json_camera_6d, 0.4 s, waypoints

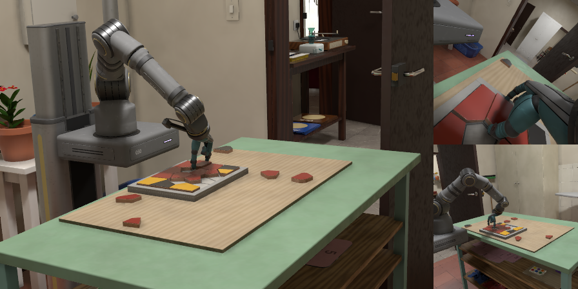R -46 52 1990, -11 93 35, 54 -24 81, 35, tips 14 7 104, 13 72 105, 6 38 52. Base. Camera 552, -4 -97 -23
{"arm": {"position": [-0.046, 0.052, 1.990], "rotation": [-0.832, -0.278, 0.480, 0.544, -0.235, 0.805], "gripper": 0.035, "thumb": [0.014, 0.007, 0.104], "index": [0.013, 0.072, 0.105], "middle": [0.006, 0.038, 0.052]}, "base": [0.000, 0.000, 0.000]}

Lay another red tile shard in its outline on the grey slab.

{"arm": {"position": [-0.046, 0.049, 1.989], "rotation": [-0.832, -0.278, 0.480, 0.544, -0.235, 0.805], "gripper": 0.039, "thumb": [0.013, 0.004, 0.104], "index": [0.013, 0.074, 0.105], "middle": [0.006, 0.038, 0.053]}, "base": [0.000, 0.000, 0.000]}
